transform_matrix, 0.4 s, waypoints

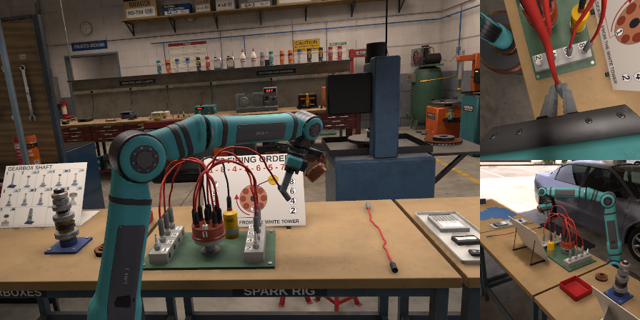R 600 -333 223, -8 35 -93, 97 25 1, 11. Base. Camera -539 -661 598, 90 38 -22, 37 -92 -7
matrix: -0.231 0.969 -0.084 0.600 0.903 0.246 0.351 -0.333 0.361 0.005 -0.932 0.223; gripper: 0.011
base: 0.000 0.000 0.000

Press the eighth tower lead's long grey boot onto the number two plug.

matrix: 0.019 1.000 0.016 0.533 0.837 -0.025 0.547 -0.305 0.547 0.003 -0.837 0.260; gripper: 0.000
